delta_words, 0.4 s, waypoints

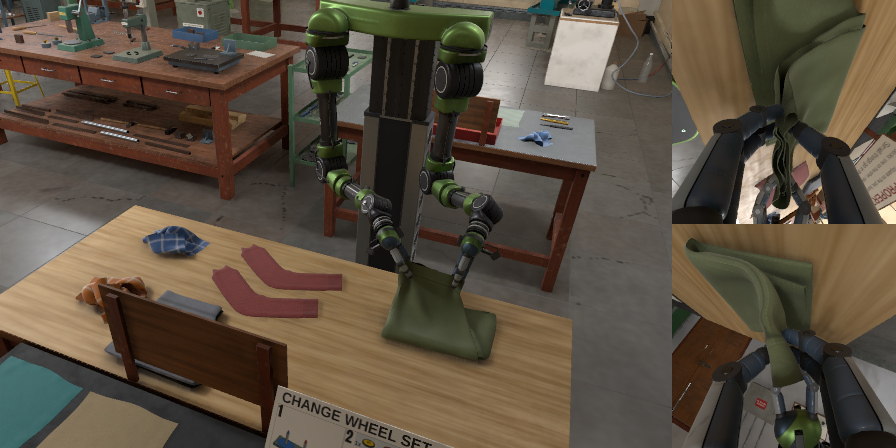R 245 930 1229, 51 67 -54, 30 45 84, 0, tips 0 -9 146, 12 6 147, -12 7 148. L 377 930 1190, -33 87 -37, -31 -47 -83, 0, tips 0 5 147, 12 -9 147, -12 -9 147. Base. Camera 1832, 2 53 85, 100 -3 0

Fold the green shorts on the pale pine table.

R right 3 down 34 away 29 tipnear 4 ccw 1 tipleft 1t500530481i500476486m500473485 L right 5 down 35 away 31 tipnear 5 ccw 1 tipleft 1t500468479i500526486m500525487 B500500500
